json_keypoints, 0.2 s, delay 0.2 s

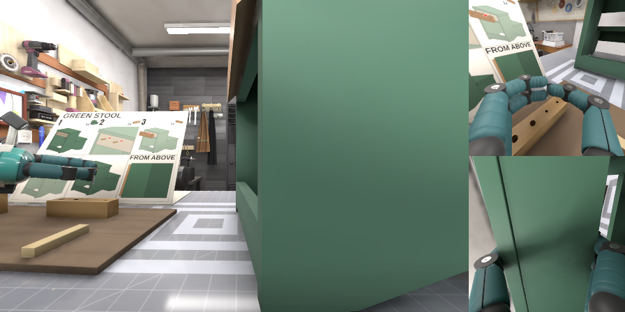R 532 23 1232, -36 93 -1, 0 -1 -100, 95, tips 0 -58 149, 12 49 146, -12 60 149. L 415 437 1051, 91 -39 -14, -40 -91 -5, 0, tips 0 9 129, 12 -7 130, -12 -7 130. Base. Head 25 0. Camera 188 39 1083, 91 42 0, 42 -91 0
{"right": {"points": [575.4, -88.9, 1232.8, 531.9, 23.3, 1289.7, 531.8, 22.5, 1174.5], "thumb": [0.0, -58.3, 148.6], "index": [11.5, 48.5, 145.8], "middle": [-11.5, 59.5, 149.0]}, "left": {"points": [306.2, 484.8, 1068.1, 411.1, 428.4, 1050.5, 419.2, 446.6, 1051.4], "thumb": [0.0, 9.1, 128.9], "index": [11.5, -7.2, 130.5], "middle": [-11.5, -6.6, 130.1]}, "base": [0.0, 0.0, 0.000], "head": [0.438, 0.000]}

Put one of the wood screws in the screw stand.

{"right": {"points": [576.5, -94.0, 1233.0, 533.8, 18.1, 1283.1, 533.3, 18.0, 1183.2], "thumb": [0.0, -25.2, 149.7], "index": [11.5, 22.8, 145.4], "middle": [-11.5, 34.6, 152.8]}, "left": {"points": [301.8, 485.6, 1063.5, 407.4, 430.1, 1046.9, 415.3, 448.4, 1048.1], "thumb": [0.0, 6.4, 127.3], "index": [11.5, -4.5, 129.3], "middle": [-11.5, -5.4, 129.3]}, "head": [0.436, 0.001]}
